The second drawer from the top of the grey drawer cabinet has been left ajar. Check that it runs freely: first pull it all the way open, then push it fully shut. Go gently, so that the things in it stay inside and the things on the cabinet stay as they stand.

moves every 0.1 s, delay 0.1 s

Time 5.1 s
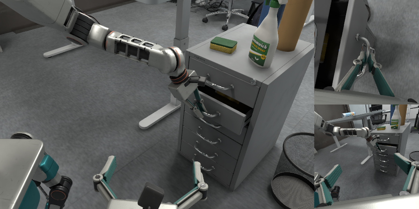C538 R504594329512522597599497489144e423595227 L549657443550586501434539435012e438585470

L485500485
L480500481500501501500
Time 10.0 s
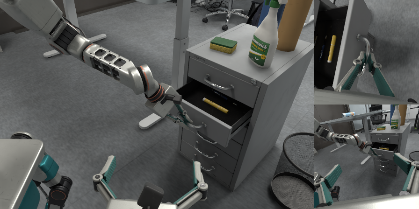C538 R504593329512522597599497489144e423595227 L535657429561578512441555441011e425592467

L538499537506500494500
L536499535506500494500
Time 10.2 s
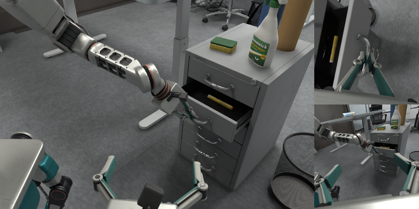C538 R504593329512522597599497489144e423595227 L541657435563576514443559443011e428591467

L532499532505500495500
L528499528505500496500
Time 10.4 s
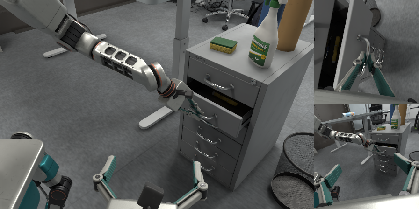C538 R504593329512522597599497489144e423595227 L545657440565574516444561444011e430590468

L525499524504500496500
L521499520504500497500
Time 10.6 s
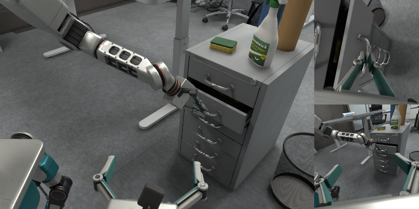C538 R504593329512522597599497489144e423595227 L552657446568572518446565446011e433589467

L517499516
L513499513502500498500
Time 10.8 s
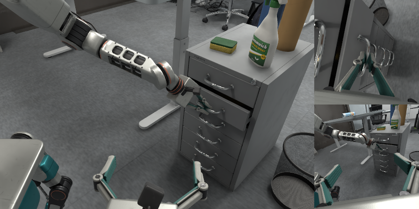C538 R504593329512522597599497489144e423595227 L555657450569570520447567447011e435588467

L510499510
L507499507
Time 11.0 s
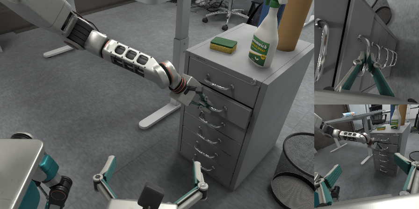C538 R504593329512522597599497489144e423595227 L558657452569569521448568448011e437588467

L504499503
L502499502
